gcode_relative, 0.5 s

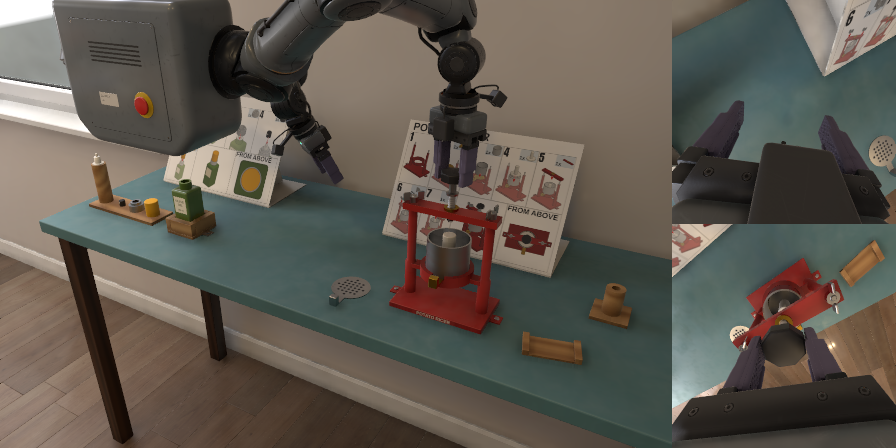R 166 -558 1149, 0 0 -100, -37 -93 0, 49. L 373 -160 1009, 29 -36 -89, -65 -76 9, 94. Base. Camera -784 -886 1549, 76 47 -45, 51 -86 -2

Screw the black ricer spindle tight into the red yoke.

T1 G91 G1 X-0.2 Y0.1 Z-2.0 A0.0 B0.0 C-60.0 S38.4
